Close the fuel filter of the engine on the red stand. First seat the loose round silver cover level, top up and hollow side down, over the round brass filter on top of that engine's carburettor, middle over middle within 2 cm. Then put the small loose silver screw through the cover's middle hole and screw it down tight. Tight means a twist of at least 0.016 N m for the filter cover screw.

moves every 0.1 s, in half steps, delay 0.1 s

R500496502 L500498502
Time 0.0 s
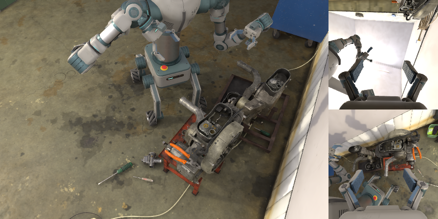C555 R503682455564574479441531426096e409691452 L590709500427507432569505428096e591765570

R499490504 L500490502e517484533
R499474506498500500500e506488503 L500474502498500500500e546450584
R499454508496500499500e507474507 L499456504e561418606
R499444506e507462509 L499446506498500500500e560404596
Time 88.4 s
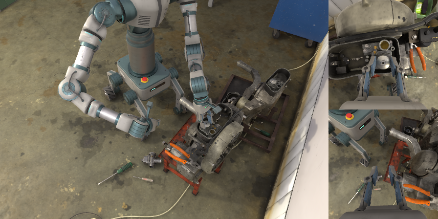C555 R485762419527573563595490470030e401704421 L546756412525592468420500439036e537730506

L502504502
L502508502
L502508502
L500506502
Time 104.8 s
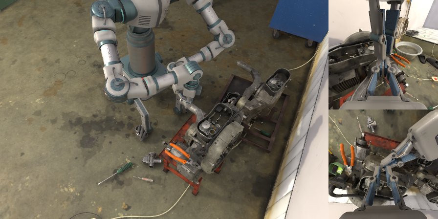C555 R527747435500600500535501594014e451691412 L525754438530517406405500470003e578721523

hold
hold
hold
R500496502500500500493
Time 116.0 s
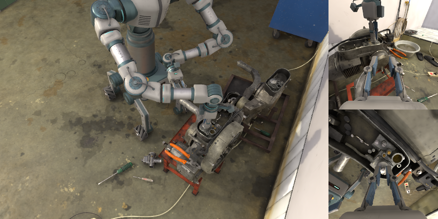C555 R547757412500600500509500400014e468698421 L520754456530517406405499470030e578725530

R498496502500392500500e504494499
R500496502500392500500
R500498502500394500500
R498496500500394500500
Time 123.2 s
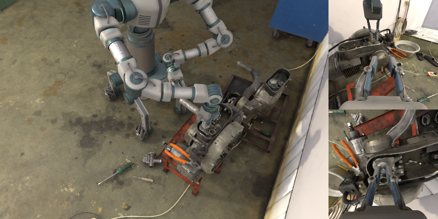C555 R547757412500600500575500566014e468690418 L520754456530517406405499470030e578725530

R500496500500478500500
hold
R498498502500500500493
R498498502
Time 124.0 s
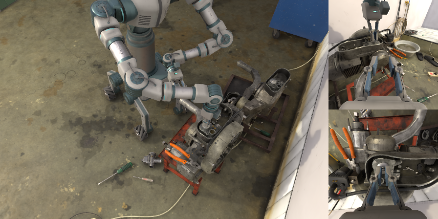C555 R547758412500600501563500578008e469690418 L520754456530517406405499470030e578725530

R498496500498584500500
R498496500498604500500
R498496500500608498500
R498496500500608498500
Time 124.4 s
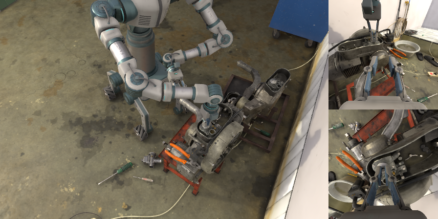C555 R547758412500600500596500528008e469691419 L520754456530517406405499470030e578725530

R496496499500608500500
R496496499500608500500
R496496499500608500500
R496496499500606500500
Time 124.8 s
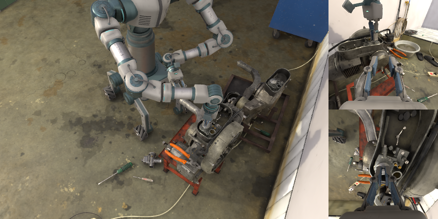C555 R547758412500600501587500450008e469693420 L520754456530517406405499470030e578725530

R498496500500608500500
R496496499498608500500
R496496499498608500500e502522512
R496496499500608500500
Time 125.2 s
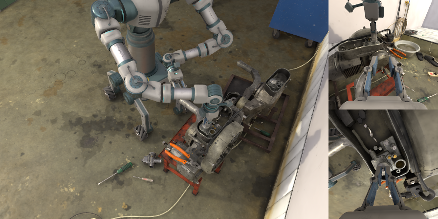C555 R547758412500600500524500403008e468696421 L520754456530517406405499470030e578725530

R496498499500608498500
R496498499500608500500
R496498499500608500500
R496498501500608500500
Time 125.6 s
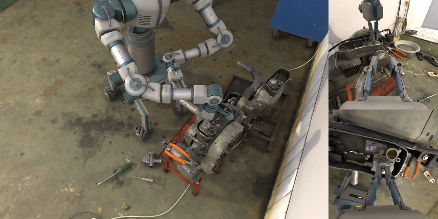C555 R547758412500600501447501415008e468700423 L520754456530517406405499470030e578725530

R496498501500606500500
R496498501500606500500
R496498501500608500500
R496498501500608500500
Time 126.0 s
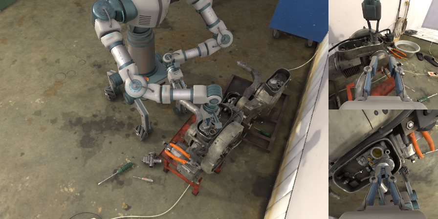C555 R547758412501600500402501479008e468704425 L520754456530517406405499470030e578725530

R496498501500606500500
R496498501500606500500e511522522
R496498501500600500500
R496498501500564500500
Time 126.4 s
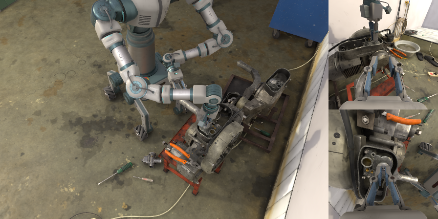C555 R547758412501600500417501555008e469708428 L520754456530517406405499470030e578725530

hold
hold
hold
R496498501500500502506
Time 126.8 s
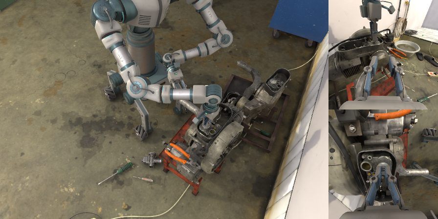C555 R547758412501600500429501570008e469710430 L520754456530517406405499470030e578725530

hold
hold
hold
R500496502500474500500
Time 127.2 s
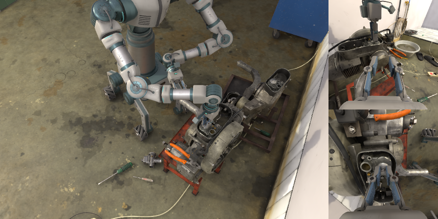C555 R547758412500600500429500570014e470709430 L520754456530517406405499470030e577725530

R500496502500432500500
R498496500500404500500
R498494500500394500500
R500494502500392500500
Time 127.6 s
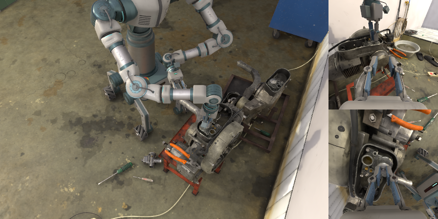C555 R547758412500600500403500525014e469707427 L520754456530517406405499470030e577725530

R500496502500392500500
R498496500500394500500
R498496500500394500500
R498496502500394500500e505488495
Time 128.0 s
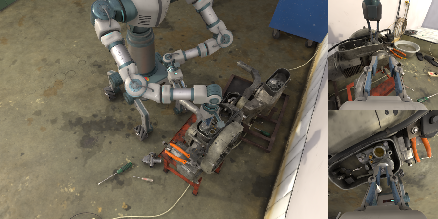C555 R547758412500600500415500448014e468703424 L520754456530517406405499470030e577725530

R500496502500392500500
R500496500500392500500
R498496500500394500500
R498496500500394500500
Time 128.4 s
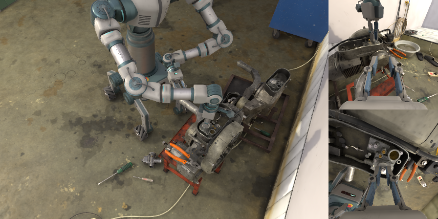C555 R547757412500600500479500402014e468699422 L520754456530517406405499470030e577725530

R498496500500392500500
R500496502500392500500
R498496502500394502500
R500494500500394500500
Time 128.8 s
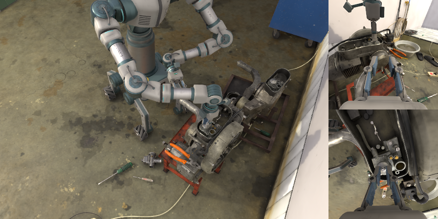C555 R547758412500600500556500417014e468696420 L520754456530517406405499470030e577725530

R500496502500392500500
R498496502500392500500
R498496502500394500500e506496501
R498496500500394500500
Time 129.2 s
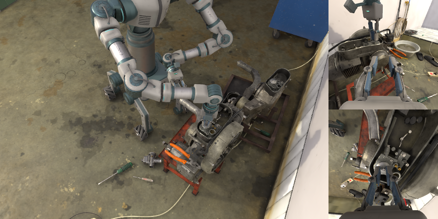C555 R547757412500600500598500482014e468692419 L520754456530517406405499470030e577725530

R498498502500392502500
R498498500498392502500
R500498502498394500500
R500498502500418500500
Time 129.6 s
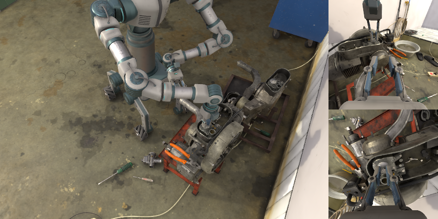C555 R547758412500600500581500558014e469690419 L520754456530517406405499470030e577725530

R498496500500460500500
hold
R498498502500498500500
R500498502500500500493
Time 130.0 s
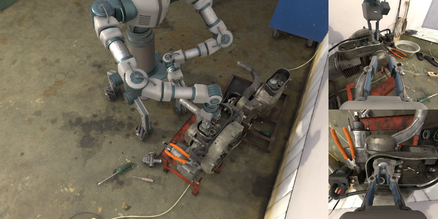C555 R547758412500600500562500578014e469689418 L520754456530517406405499470030e577725530

hold
hold
hold
R498496500500524500500
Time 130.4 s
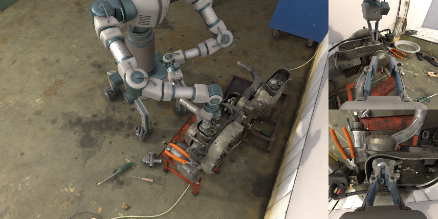C555 R547758412500600500562500578008e469689418 L520754456530517406405499470030e577725530

R498496500500566500497
R498496500500596500500
R496496499500606500500
R496496499500608500500
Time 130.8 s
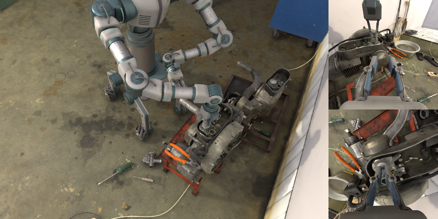C555 R547758412500600500593500537008e469690419 L520754456530517406405499470030e577725530

R496496499500608500500
R498496500498608500500
R498498500498608500500e503522509
R498498500500606498500
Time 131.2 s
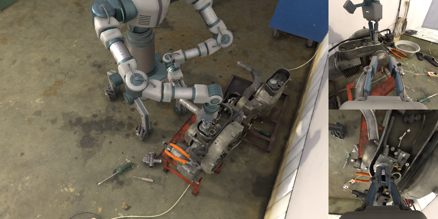C555 R547758412500600500591500459008e469693420 L520754456530517406405499470030e578725530

R498498500500606498500
R498498500500608500500
R498498500500608500500
R498498500500608500500
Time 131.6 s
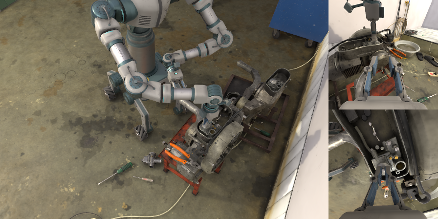C555 R547758412500600501534501406008e468696421 L520754456530517406405499470030e578725530

R498498500500608500500
R498498500498608500500
R496498499498606500500
R496498499500606498500
